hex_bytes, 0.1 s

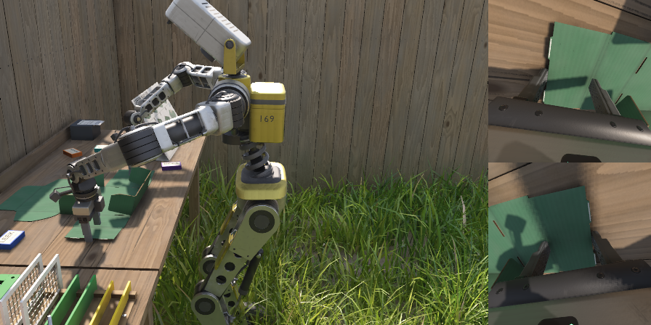R -427 683 1725, -1 98 -18, 4 18 98, 71. L -444 683 1239, 1 98 18, 3 -18 98, 71. Base. Camera 1483, 1 35 94, 100 -2 0

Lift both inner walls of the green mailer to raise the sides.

8007E57A58D88078065D380281A7A67238007FB5D9800800800
